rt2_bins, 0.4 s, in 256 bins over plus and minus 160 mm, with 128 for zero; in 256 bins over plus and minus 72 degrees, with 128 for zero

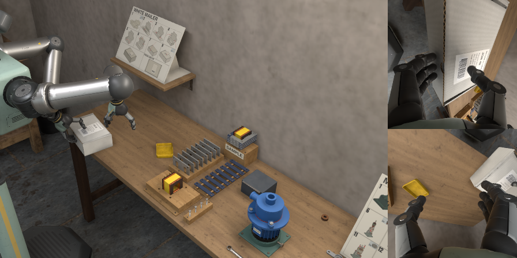R 480 -221 1005, 14 13 -98, -46 89 5, 109, tips 0 -65 145, 23 63 147, 0 63 147, -23 63 147. L 385 29 878, 57 -11 -82, 80 -18 58, 61, tips 0 40 145, 23 -39 146, 0 -39 146, -23 -39 147. Base. Camera -492 -1600 2160, 60 55 -58, 69 -73 2

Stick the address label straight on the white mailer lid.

0 128 128 128 128 128 128 33 128 128 128 128 128 128 128 128 128 128 128 128 153 122 127 128 128 137 131 128 128 128 128 128 128 128 128 128 128 128 128 128 128 128
